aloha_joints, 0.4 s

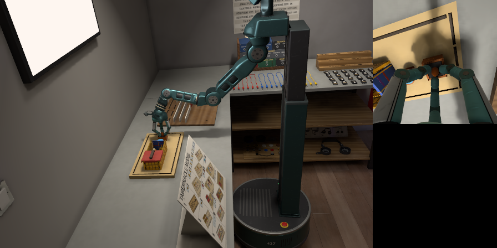R joints -5 39 67 27 -75 137, 631 96 62, 1 1 -100, -67 -74 -1, 21, tips 0 -19 152, 17 10 152, -16 9 152. Torso joints 665. Base. Camera 107 1624 992, 21 -85 -48, -98 -17 -11
[-0.084, 0.677, 1.169, 0.478, -1.315, 2.388, 0.14, 0.000, -0.019, 0.152, 0.017, 0.010, 0.152, -0.016, 0.009, 0.152, 0.665, 0.000, 0.000, 0.000]

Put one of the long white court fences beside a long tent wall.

[-0.036, 0.702, 1.303, 0.468, -1.460, 2.473, 0.15, 0.000, -0.020, 0.152, 0.016, 0.010, 0.152, -0.017, 0.010, 0.152, 0.665, 0.000, 0.000, 0.000]
